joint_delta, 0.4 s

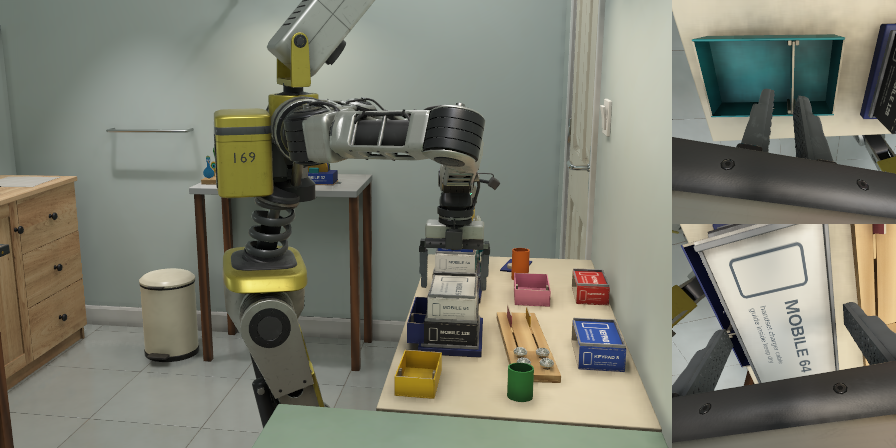R joints 98 52 -120 127 80 -69 6, 327 -193 117, -1 -1 -100, 94 -34 -1, 104. L joints 84 50 -104 82 89 -67 -4, 505 304 89, 5 -4 -100, -58 -81 0, 20. Torso joints 464. Base. Camera -120 -1643 577, 14 97 -22, 99 -15 -2

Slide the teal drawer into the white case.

R554567523501564452417500 L498539504504533530277500 B500500500
